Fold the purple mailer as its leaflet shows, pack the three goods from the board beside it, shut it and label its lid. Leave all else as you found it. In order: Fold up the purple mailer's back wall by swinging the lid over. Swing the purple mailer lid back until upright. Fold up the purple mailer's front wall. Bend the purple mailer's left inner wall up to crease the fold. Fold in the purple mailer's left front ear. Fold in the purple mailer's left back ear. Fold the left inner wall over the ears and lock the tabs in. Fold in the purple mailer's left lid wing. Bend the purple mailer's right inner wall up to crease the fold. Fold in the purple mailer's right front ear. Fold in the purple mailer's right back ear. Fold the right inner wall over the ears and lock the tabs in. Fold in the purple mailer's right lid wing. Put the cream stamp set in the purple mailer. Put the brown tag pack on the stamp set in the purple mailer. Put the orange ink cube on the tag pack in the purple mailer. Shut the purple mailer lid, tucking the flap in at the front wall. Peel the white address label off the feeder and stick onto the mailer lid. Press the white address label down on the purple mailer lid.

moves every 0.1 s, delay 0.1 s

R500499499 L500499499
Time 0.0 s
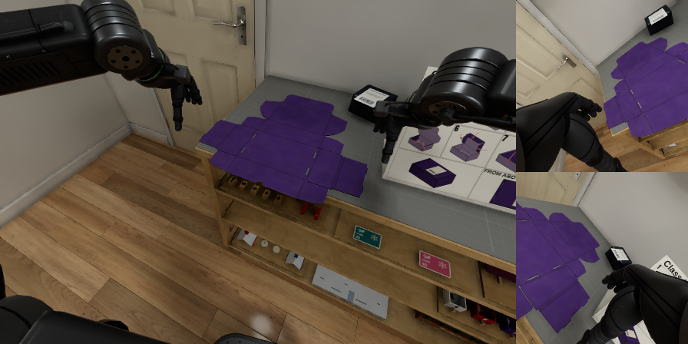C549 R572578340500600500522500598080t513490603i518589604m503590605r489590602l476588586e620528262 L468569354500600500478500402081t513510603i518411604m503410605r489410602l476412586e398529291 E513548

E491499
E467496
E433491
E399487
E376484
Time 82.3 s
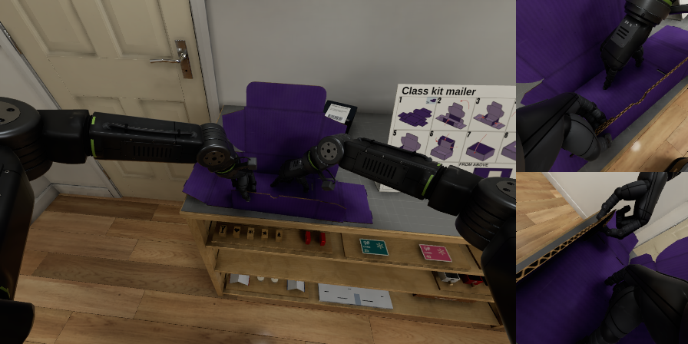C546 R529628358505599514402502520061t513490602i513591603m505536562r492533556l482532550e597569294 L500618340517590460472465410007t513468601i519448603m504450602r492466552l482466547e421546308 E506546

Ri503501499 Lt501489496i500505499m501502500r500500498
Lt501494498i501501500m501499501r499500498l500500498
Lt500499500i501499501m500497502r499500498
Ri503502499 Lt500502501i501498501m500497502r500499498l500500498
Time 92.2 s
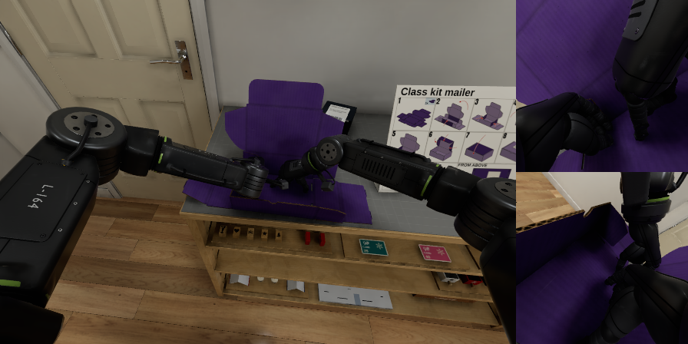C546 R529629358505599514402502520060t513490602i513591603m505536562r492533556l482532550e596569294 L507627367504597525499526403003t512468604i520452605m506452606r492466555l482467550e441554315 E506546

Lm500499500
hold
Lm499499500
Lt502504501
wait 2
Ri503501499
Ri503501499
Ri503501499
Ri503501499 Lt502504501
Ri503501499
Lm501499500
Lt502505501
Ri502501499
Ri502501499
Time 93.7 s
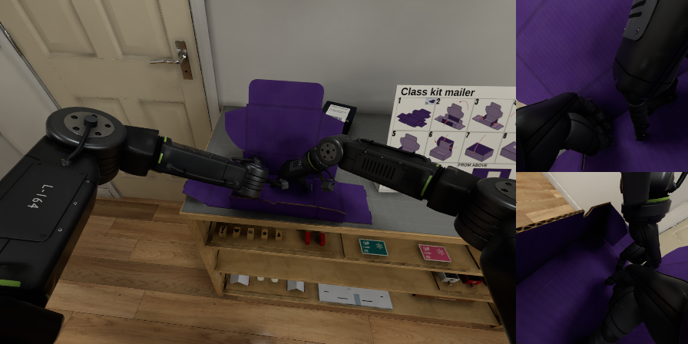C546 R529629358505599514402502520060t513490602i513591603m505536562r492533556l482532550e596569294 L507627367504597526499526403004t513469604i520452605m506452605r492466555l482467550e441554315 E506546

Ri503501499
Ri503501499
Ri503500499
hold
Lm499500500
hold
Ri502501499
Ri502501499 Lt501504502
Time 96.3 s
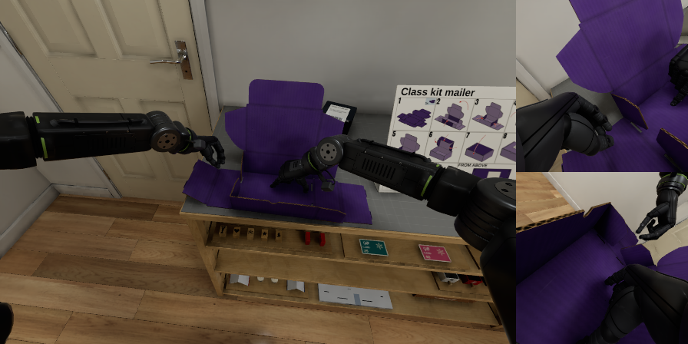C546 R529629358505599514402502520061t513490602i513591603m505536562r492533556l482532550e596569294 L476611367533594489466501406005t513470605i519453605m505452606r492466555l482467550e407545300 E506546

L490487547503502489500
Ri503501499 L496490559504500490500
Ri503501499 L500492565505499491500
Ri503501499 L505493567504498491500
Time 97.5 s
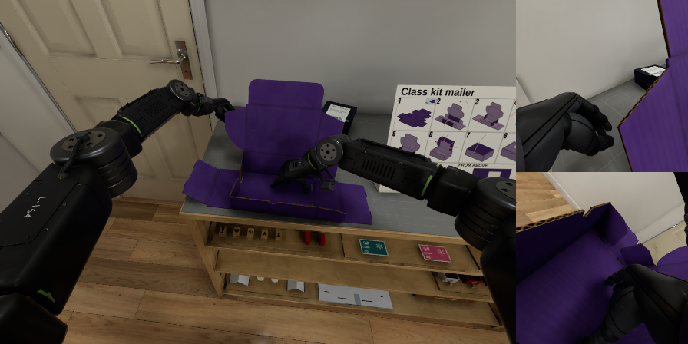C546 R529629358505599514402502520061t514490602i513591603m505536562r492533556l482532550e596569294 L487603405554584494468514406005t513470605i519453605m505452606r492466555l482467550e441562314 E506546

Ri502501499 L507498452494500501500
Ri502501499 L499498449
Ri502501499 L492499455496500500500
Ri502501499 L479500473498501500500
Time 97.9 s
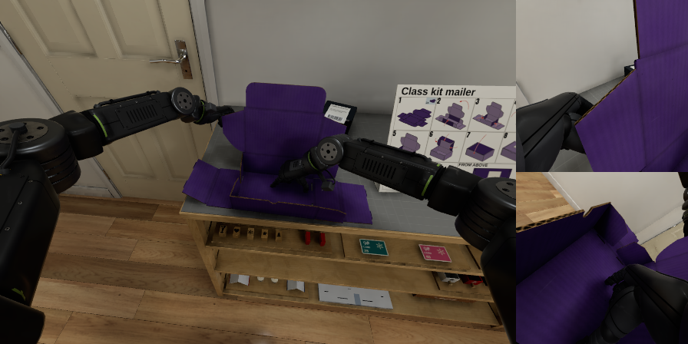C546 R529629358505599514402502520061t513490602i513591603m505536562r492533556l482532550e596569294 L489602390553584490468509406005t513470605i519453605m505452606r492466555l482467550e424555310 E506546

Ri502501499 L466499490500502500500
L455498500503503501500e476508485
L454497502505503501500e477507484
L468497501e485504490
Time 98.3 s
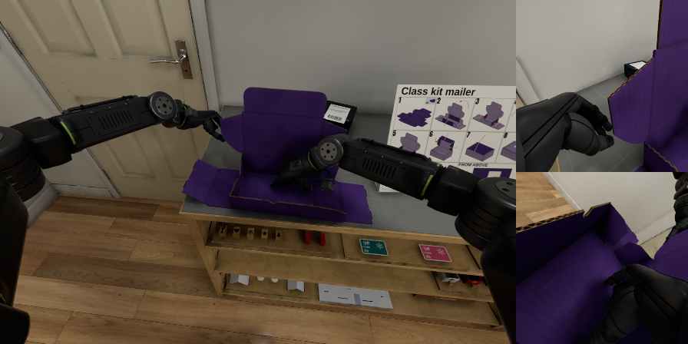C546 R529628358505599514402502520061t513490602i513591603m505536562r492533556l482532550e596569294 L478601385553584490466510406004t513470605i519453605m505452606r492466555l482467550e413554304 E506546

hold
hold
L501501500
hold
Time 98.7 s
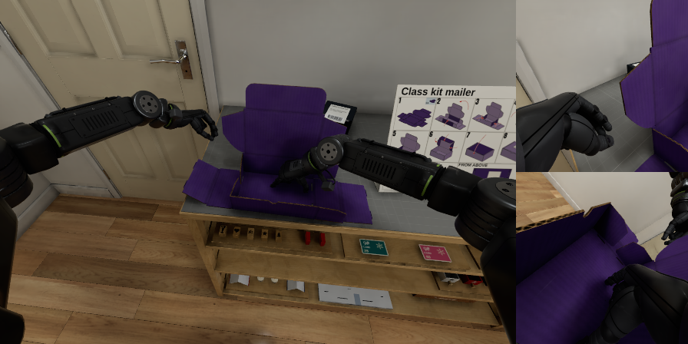C546 R529629358505599514402502520061t513490602i513591603m505536562r492533556l482532550e596569294 L471601385553585492465513407004t513470605i519453605m505452606r492466555l482467550e409555301 E506546

hold
hold
hold
Ri503501499
hold
hold
hold
hold
hold
hold
hold
hold
hold
hold
hold
Ri502501499
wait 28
Ri503500500
hold
hold
hold
hold
Ri502501499
Ri502501499
Ri502501499
Ri502501499
Ri502501499
Ri502501499
Ri502501499
hold
hold
hold
hold
hold
hold
hold
hold
hold
hold
hold
hold
L489503491499502501500t500501500i500498500m500498500
L476506480498503501500t500507500i500493500m500493500
L462511469497503501500t500509500i500490500m500490500
L455514463496504501500
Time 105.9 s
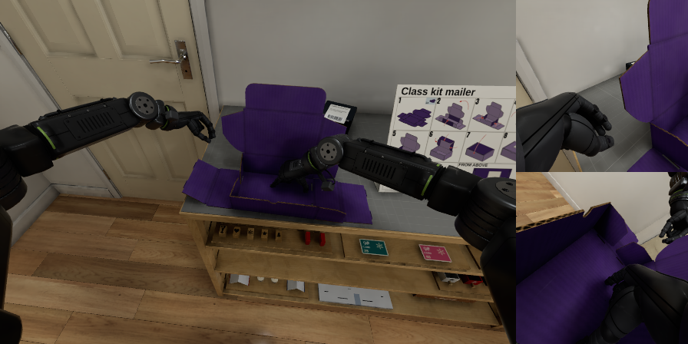C546 R529629358505599514402502520061t514490602i513591603m505536562r492533556l482532550e596569294 L468602382552585490464512408009t512471605i519450605m505450606r492466555l482467550e406556299 E506546

L452518459495504501500
L453521460495505501500e471504466
L462525465496504501500
Ri503501499 L474528473497503501500
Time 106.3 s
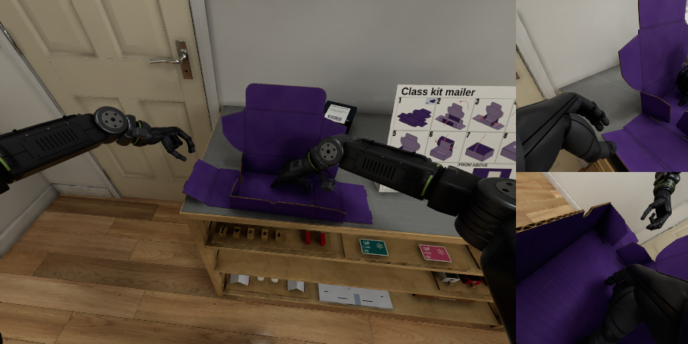C546 R529629358505599514402502520061t513490602i513591603m505536562r492533556l482532550e596569294 L452607369550585485460507409023t512478605i519442605m505442606r492466555l482467550e395558288 E506546

L491533483498502501500
L504535491
L518535495
L527531496
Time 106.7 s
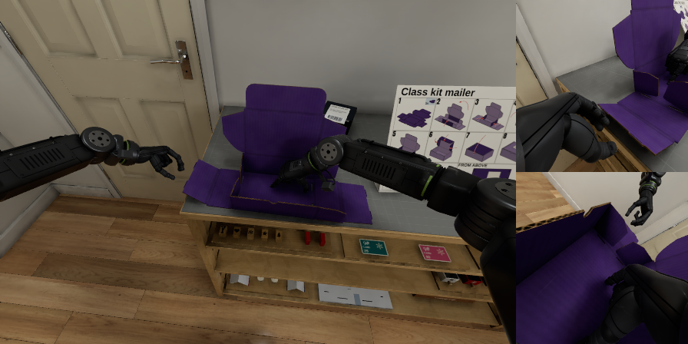C546 R529629358505599514402502520061t513490602i513591603m505536562r492533556l482532550e596569294 L447618362549585481457505410024t512478605i519442605m505442606r492466555l482467550e392561283 E506546

L533522496501501500500
L534513495502502500500
L534505495503503499500e507501509
L532500495505505499500i501500500
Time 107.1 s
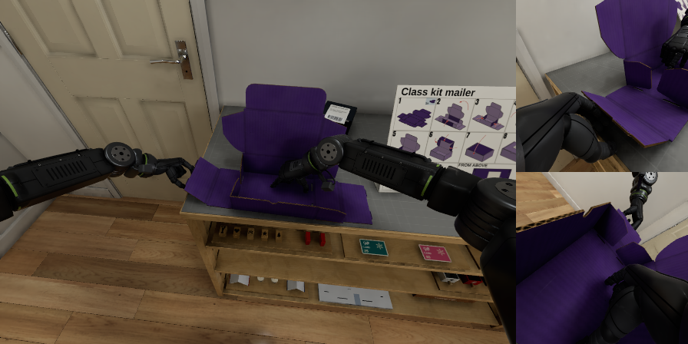C546 R529629358505599514402502520061t513490602i513591603m505536562r492533556l482532550e596569294 L456626360549585481456506410024t512478605i519442605m505442606r492466555l482467550e395565286 E506546

L525491497508508498500
L518483499512513497500
L513478500513516497500
Ri502501499 L514477499514518496500
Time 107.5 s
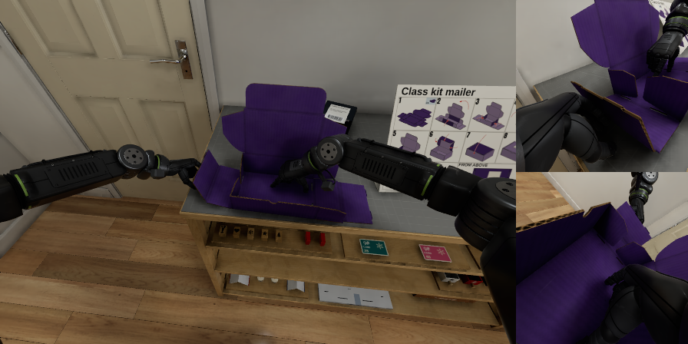C546 R529629358505599514402502520061t513490602i513591603m505536562r492533556l482532550e596569294 L465624359550585484449514415024t512479605i520443605m505442606r492466555l482467550e396565287 E506546

L516478500514518496500
L518480499514518497500
L520483499514518497500i501499501
L522485499514518497500
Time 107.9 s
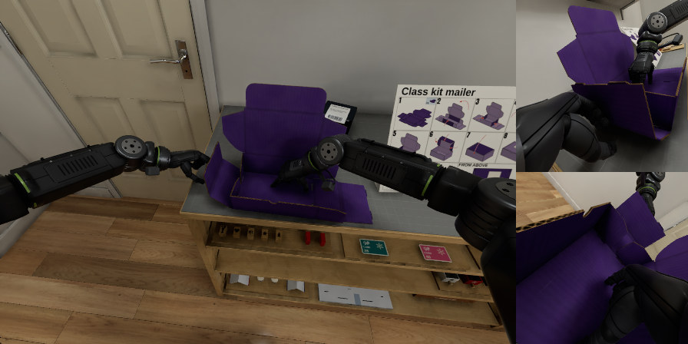C546 R529629358505599514402502520061t513490602i513591603m505536562r492533556l482532550e596569294 L469617359550586488434529431023t512479605i520443605m505442606r492466555l482467550e397568288 E506546

L522488500514518497500
L522488500513517498500
L521489500512517498500e513503512
L520489500510515498500i500497501
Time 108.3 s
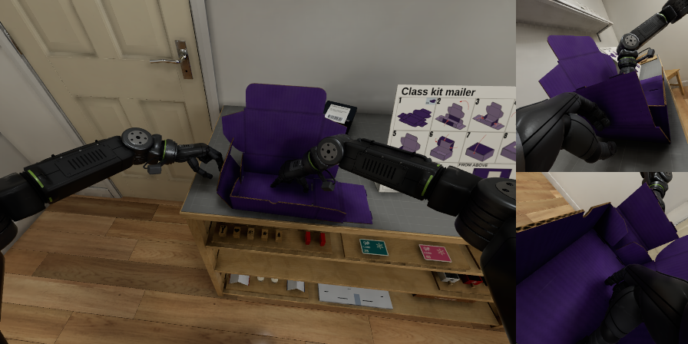C546 R529629358505599514402502520061t513490602i513591603m505536562r492533556l482532550e596569294 L476612359551586492422541452023t512479605i520444605m505442606r492466555l482467550e400571291 E506546

L519489500509515498500
L519490500508514499500i500497500
L520495500508514499500i500497500
L519501501508514499500
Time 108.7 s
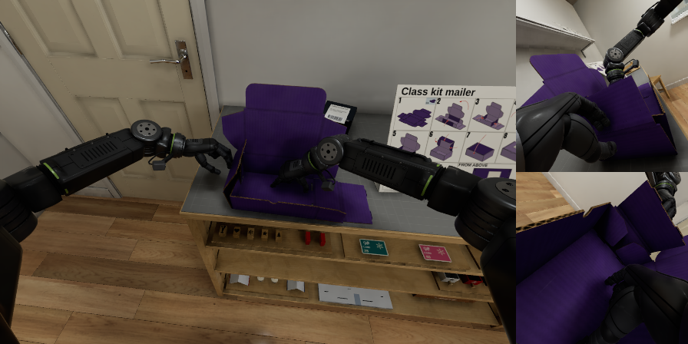C546 R529629358505599514402502520061t513490602i513591603m505536562r492533556l482532550e596569294 L482608359551586493416548472023t512479605i520443606m505442606r492466555l482467550e405571295 E506546

L519507501509515500500i500497500
L517512501510516500500
L513516501511515502500
L509519501511512504500
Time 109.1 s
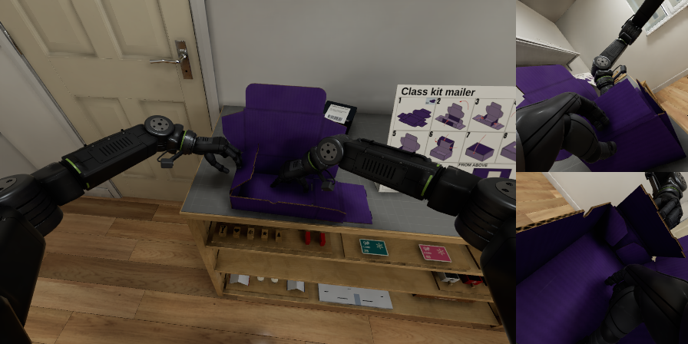C546 R529629358505599514402502520061t513490602i513591603m505536562r492533556l482532550e596569294 L488609359550586493414550493025t512479605i520440605m505442606r492466555l482467550e411574300 E506546

L505522501512508507500i500501500
L504524500512505509500i500502500
L503525500514502511500m500502501e496497498
Ri503501499 L503530499515499514500i500503500m499504502
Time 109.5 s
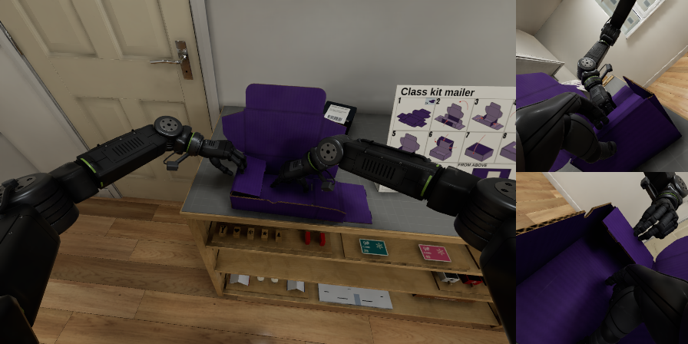C546 R529629358505599514402502520060t513490602i512591603m505536562r492533556l482532550e596570295 L490612360546589500412546510027t512479605i520440606m506439604r492466555l482467550e415575302 E506546

L504534499516497516500i500506499
L504526500516496514500i500507499m500507501
Ri503501499 L502516499512497510500i499508499
L501516498506499506500i499509499m500509499r499500502
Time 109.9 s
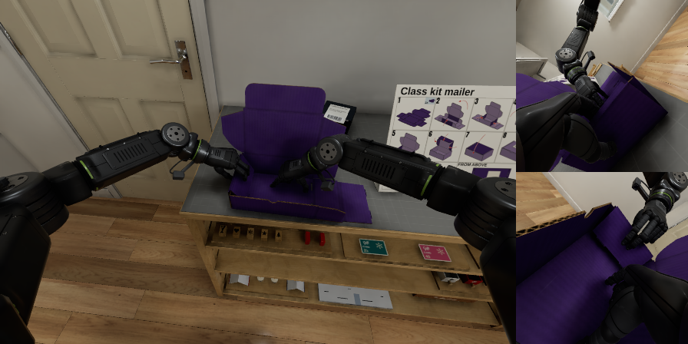C546 R529629358505599514402502520060t513491602i513591603m505536562r492533556l482532550e596569294 L491619360533593518406531515029t512479605i521437606m505438607r492466553l482467550e412573301 E506546

L500515499i499510499m500509498r499500503
Li499510498m500509497
Li498511498
Li498511498m499509497
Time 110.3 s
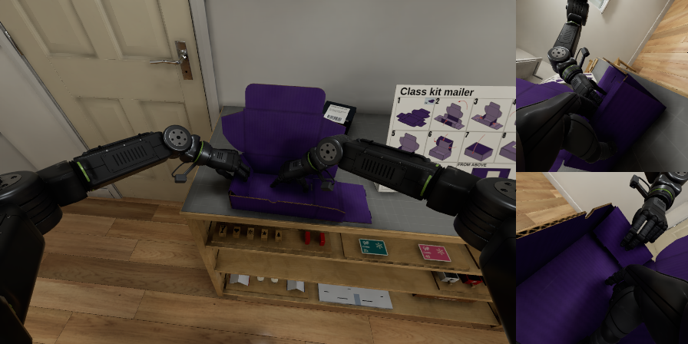C546 R529629358505599514402502520060t512491602i512591603m505536562r492533556l482532550e596569295 L491619360530592524405527516027t512479605i521439606m506440607r492466552l482467550e411572301 E506546

Ri504501500 Li498512498m499510497r500500504
Lm499510496r500500505
Ri504500500 Li499513497m500510496
Lm500510496
Li499513497m500510496r499500506
Li499513497m500510496
Ri503500500 Li498514497r500500507
Lm500511496
Li498514496r500499508
Li498515496m499511495
hold
Li498515496r500499508
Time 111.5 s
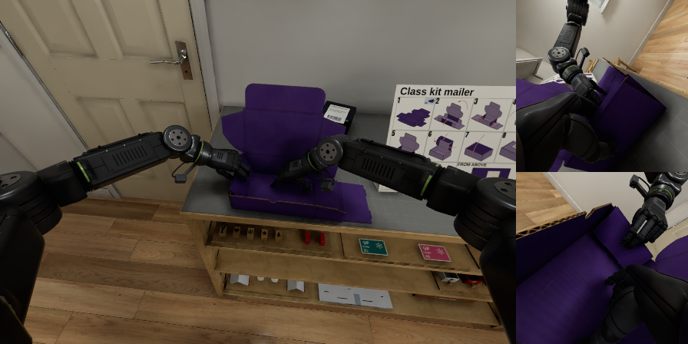C546 R529629358505599514402502520060t512491602i513591603m505536562r492533556l482532550e596569295 L491619360530592524405527516025t512479605i520441606m506441606r492467553l482467550e411572300 E506546

Li499516495m500511495r500498509
Lm500512495
Ri503499500 Lt500499500i499513497m500508497r499498508
Lt500495500i499505499m500502499r499499504
Li499502500m500501500r499499503
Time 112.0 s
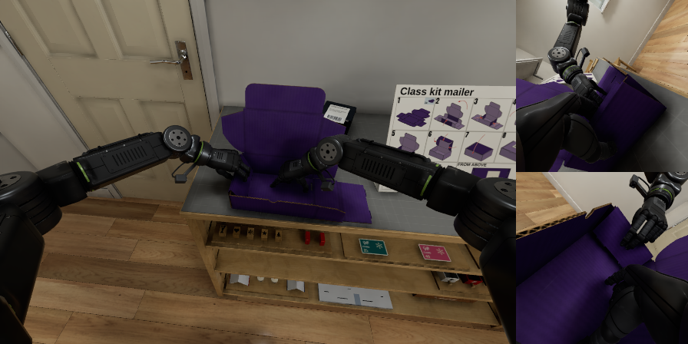C546 R529629358505599514402502520060t512491602i513591603m505536562r492533556l482532550e596569295 L491619360530592524405527516025t512479605i521441606m505442605r492468553l482467550e410572300 E506546

Ri503500500 Lt500495500m500501500r500499502
Lt500495500i500503500m500501500
Lt500497499i500505499m500503499
L499514500t502484494i499512497m500510497r500500501l501500499
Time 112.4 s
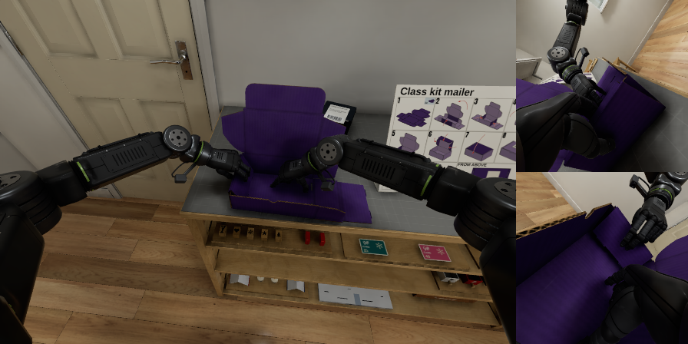C546 R529629358505599514402502520060t512491602i513591603m505536562r492533556l482532550e596569295 L491619360529592524405526516023t512474605i520438606m505439606r492466553l482467550e411572300 E506546

Lt504472487i498519495m499516494r500500499l501500498
Lt505467482i497522493m499519492r500499498
Ll500500498
Lr500500499l500500498
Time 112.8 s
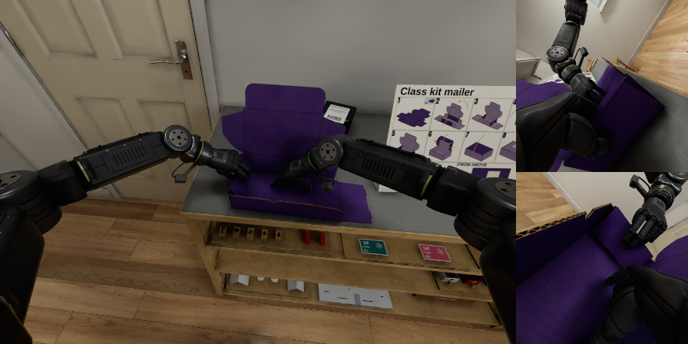C546 R529629358505599514402502520060t513491602i513591603m505536562r492533556l482532550e596569295 L491619360529593524405525517017t513471604i520441605m505442605r492463551l482467548e411572301 E506546

L499511500
L499508500r500500499l500500498
L499505500
Ri503500500 L499502500
L499499500l500499498
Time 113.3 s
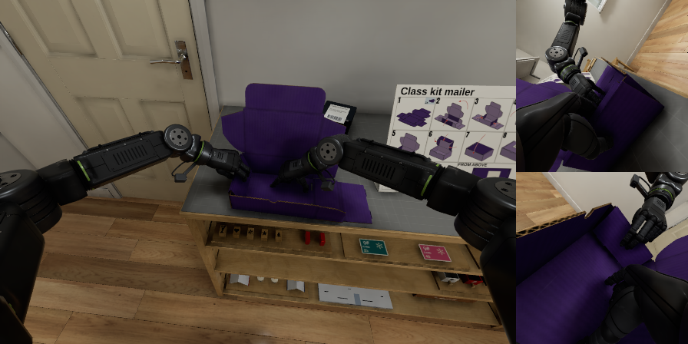C546 R529629358505599514402502520060t513490602i513591603m505536562r492533556l482532550e596569294 L491619360528593523405525517016t512471604i519441605m505442605r491461550l482467545e411571300 E506546

L499496500
L499495500
hold
L499496500500499500500r500501499l500499499
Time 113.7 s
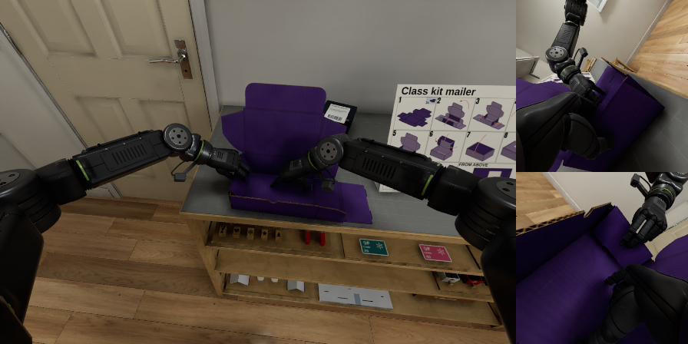C546 R529628358505599514402502520061t514490602i514591603m505536562r492533556l482532550e596569294 L491619359528593523404525516016t512471604i519441605m505442605r492462549l482466544e411571300 E506546

hold
hold
hold
Ri501500499 Lr500501499
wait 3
L499496500
hold
L499495500
L499494500
L499493500
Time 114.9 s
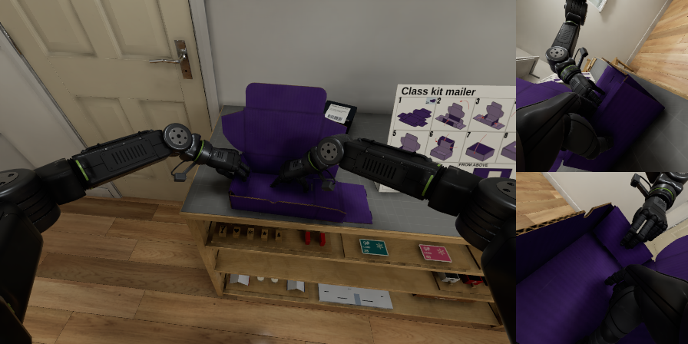C546 R529628358504599514402501520061t514490602i513591603m505536562r492533556l482532550e596569293 L491619359528593523404524516016t512471604i519441605m505442605r492464548l482465543e410571300 E506546

L499493500
hold
hold
hold
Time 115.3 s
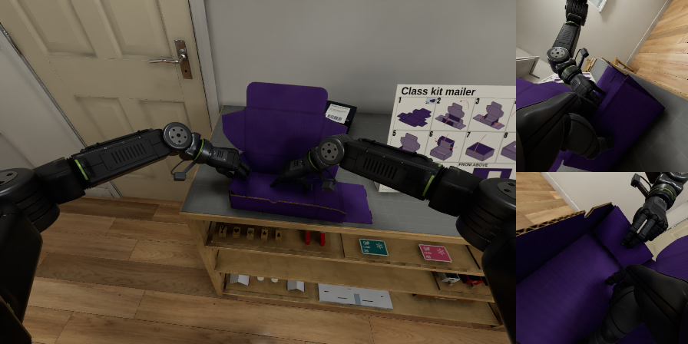C546 R529628358503599514402501520060t514491602i513591603m505536562r492533556l482532550e596569293 L491618359528593523404524516016t512471604i519441605m505442605r492464548l482465543e410570300 E506546

hold
hold
hold
hold
hold
hold
hold
hold
hold
Ri501499500
hold
hold
hold
Ri502499500
Ri502499500
Ri502499500
Ri502499500
Ri502499500
Ri502499500
Ri502499500
Ri502499500
Ri502499500
Ri502499500
Ri502498500
hold
hold
hold
hold
hold
hold
hold
hold
hold
hold
hold
Rt502503500
hold
hold
Rt502503501
hold
hold
hold
hold
hold
hold
hold
hold
hold
hold
hold
hold
hold
hold
hold
Ri502498501
hold
hold
hold
hold
Ri502497501
hold
hold
hold
hold
hold
hold
Ri503498501
hold
hold
hold
hold
hold
hold
hold
hold
hold
hold
Ri502498501
hold
hold
hold
hold
hold
hold
Ri502497501
Ri502497501
hold
hold
hold
hold
hold
hold
hold
hold
hold
hold
hold
hold
Ri501498501
hold
hold
hold
Ri502497501
Ri502496501
hold
hold
hold
Ri502497501
hold
Ri502497501
Ri502497501
Ri502497501
Ri502497501
Ri502497501
Ri502497501
Ri502497501
Ri502497501
Ri502497501
Ri502497501
hold
hold
Ri502498501
hold
hold
hold
hold
hold
Ri502497501
Ri502497501
Ri502497501
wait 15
Ri503498501
hold
hold
hold
Lt504469483m500517492r500500499
Ri502498500
hold
hold
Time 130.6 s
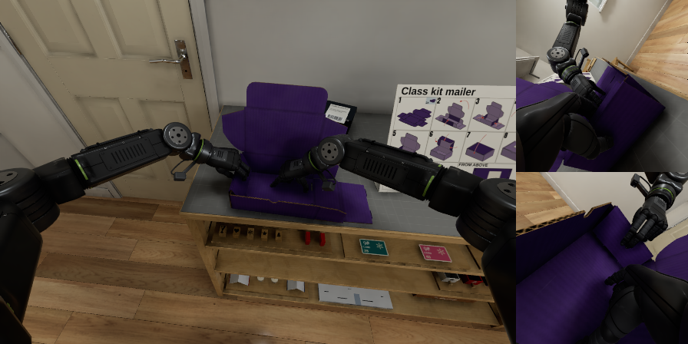C546 R529628358503599514402500520061t514490602i513591603m505536562r492533556l482532550e596569293 L491618359528593523404524516016t512471604i519442605m506443605r492464547l482465542e410570300 E506546

hold
hold
hold
hold
hold
Ri502498500
hold
Ri502498500
Ri502498500
Ri502498500
Ri502498500
Ri502498500
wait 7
Ri501499500
hold
hold
hold
hold
hold
L500500500500500500500
hold
Ri502499500
Rt503503501i502499500
Ri502499500
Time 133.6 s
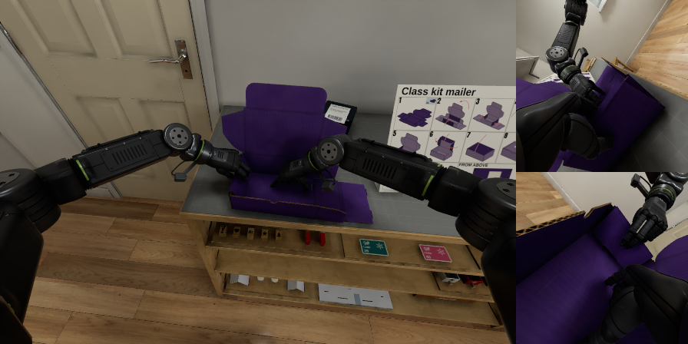C546 R529629358504599514402501520061t513490602i513590603m505536562r492533556l482532550e596569293 L491619359528593523404524516016t512471604i519442605m506443605r492464547l482465542e411571300 E506546

Lt505471485i499516495m499515493
Ri502500500 Lt502486495i500507498m499507497
Lt499500500i499500500m500499500
Lt499501500i499499500
Ri501501499 Lt499501500i499499500m500499500
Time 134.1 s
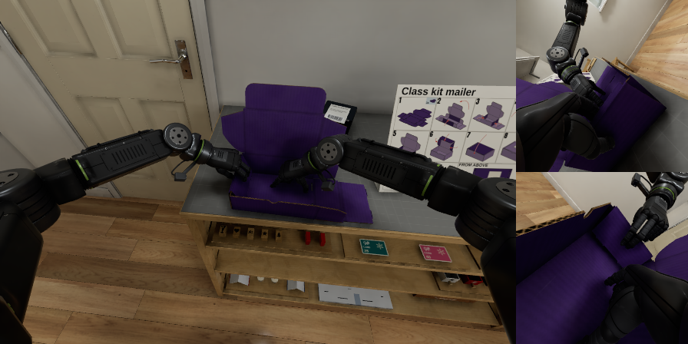C546 R529629358504599514402502520061t513490602i513590603m505536562r492533556l482532550e596569294 L491618359528593523404524516019t513473604i520440606m506441605r492464547l482465542e411571300 E506546

Ri501501499 Lt500501500i500499500m500499500
Lt500503500i500497500m500497500
Lt500514500i500491500m500491500r500502502l500501503
Lt500518500i500485499m500484499r500503503
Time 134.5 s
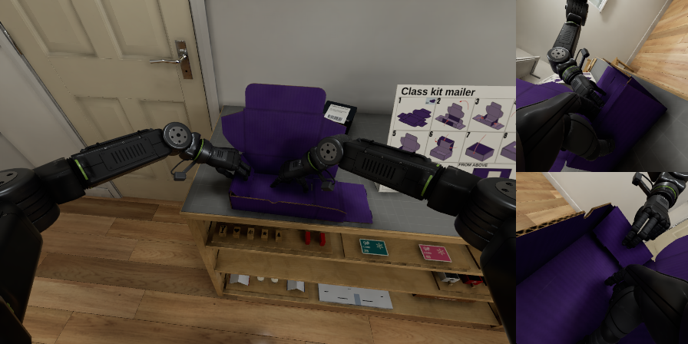C546 R529629358504599514402502520061t513490602i513590603m505536562r492533556l482532550e596569294 L491618359528593523404524516026t512476604i520436606m506437605r492464547l482465543e411571300 E506546

Ri502501499 Lt500520500i500480498m499478498r500500504l500501505
Ri502501499 Lt500519500i500477497m499480499r500500503l500501502
Ri502501499 Lm500491500l500500501
Lm500500501r500500502l500500501
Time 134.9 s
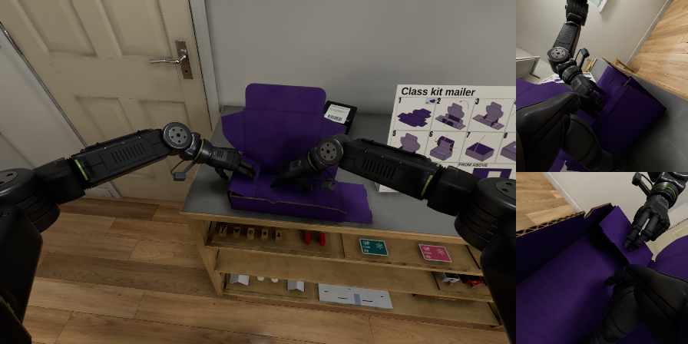C546 R529629358504599514402502520061t513490602i513590603m505536562r492533556l482532550e596569294 L491618359528593523404524516076t512500605i520409603m505413604r492466551l481467547e411571300 E506546

Ri502502499 Li500502501m500504501r500500502
Li500508503m500504501
Li500510503m500504501r500501503l501501502
Rt503503500 Lm500504501
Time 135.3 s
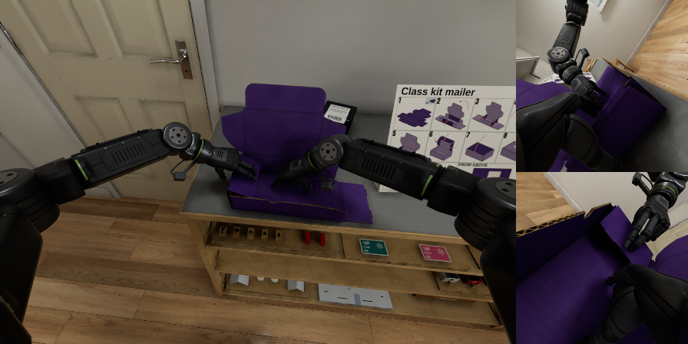C546 R529629358505599514402502520061t513490602i513591603m505536562r492533556l482532550e596569294 L491618359528593523404524516079t512504605i520411604m505414605r492466554l481467548e411571300 E506546

L500500501500500499500i500507501m500504500l501500501
L499498501500500498500l500500501
L498499501499501496500i501506501
L498500501499501496500
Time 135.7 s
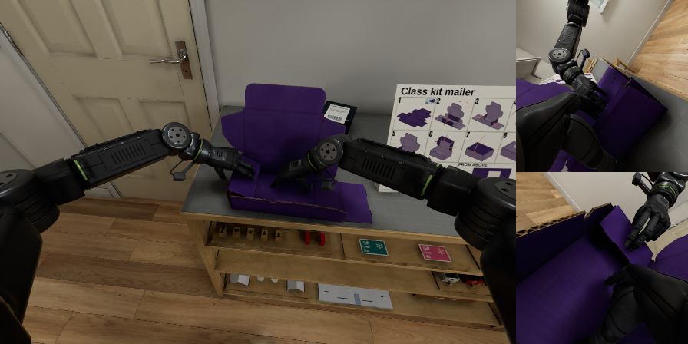C546 R529629358505599514402502520061t513490602i513591603m505536562r492533556l482532550e596569294 L491617359529593523405526516075t512504605i519416605m505418605r492467556l482467550e410571300 E506546

Rt503503501 L499502501499501496500m500499500
L500503501499501496500i500504501
L500504501499501495500
L500504500500502495500i500505501
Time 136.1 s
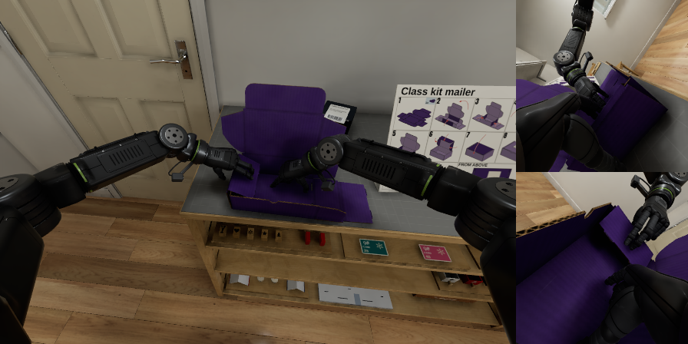C546 R529629358505599514402502520061t513490602i513591603m505536562r492533556l482532550e596569294 L490618359534591521407531517075t512504605i520416605m505418605r492467556l482467550e410573299 E506546

L499504500500502496500
L499504500500502496500
L500506501499501497500
L500508501
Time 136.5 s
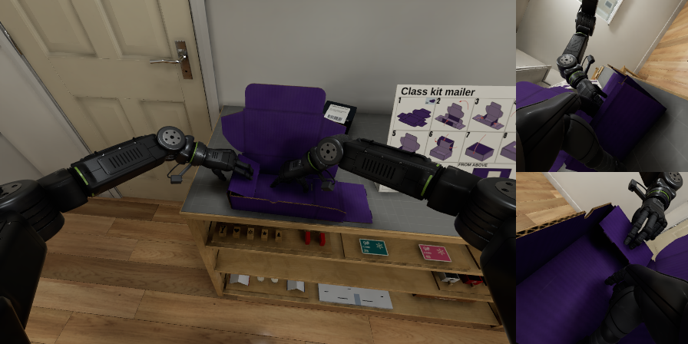C546 R529629358505599514402502520061t513490602i513591603m505536562r492533556l482532550e596569294 L490618359540589521409536519075t512504605i520417605m505418605r492466556l482467550e410575298 E506546

L500511501
Ri502501499 L500514500
Ri502500499 L500516500
L500519500i500505502r500501501
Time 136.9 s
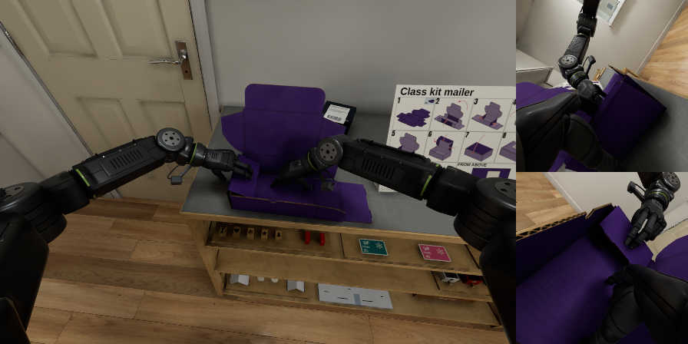C546 R529629358505599514402502520060t512491602i513591603m505536562r492533556l482532550e596569295 L490619360541589521409538519075t512504605i520417605m505418605r492465554l482467550e411577299 E506546

L500520500
Lr500502501
Li500507501
Lr500503501
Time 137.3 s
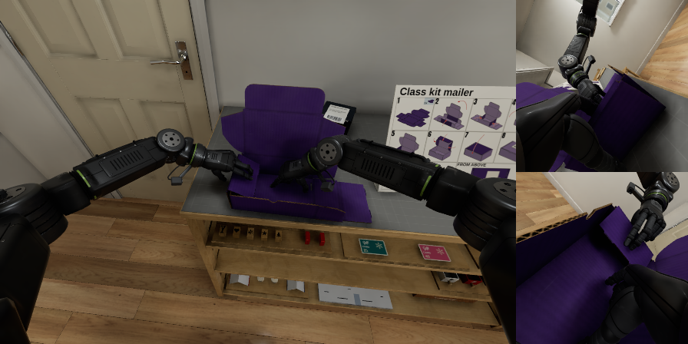C546 R529629358505599514402502520060t512491602i512591603m505536562r492533556l482532550e596570295 L490619360542588522410538519075t512504605i520416606m505417605r491463553l482467550e411577299 E506546

hold
Lr500504502
Ri503500500 Li500507501r500505502
hold
Lr500505502
Lr500505502
Lr501505503
Lr501506503
hold
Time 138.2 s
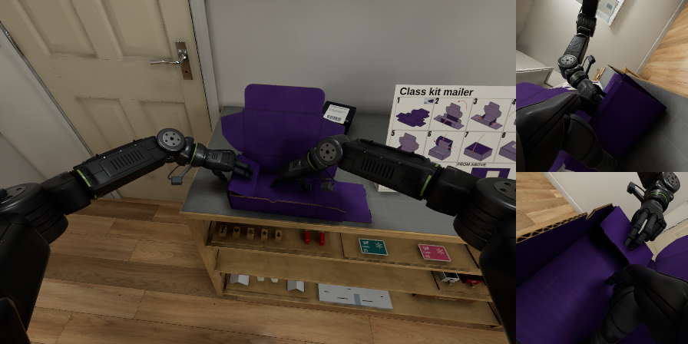C546 R529629358505599514402502520060t512491602i512591603m505536562r492533556l482532550e595570295 L490619360542588522409538520074t512504605i520417605m505417605r491465553l482467550e411577299 E506546

Ri503499500 Lr501506504
hold
Lr500505504
Ri504499500
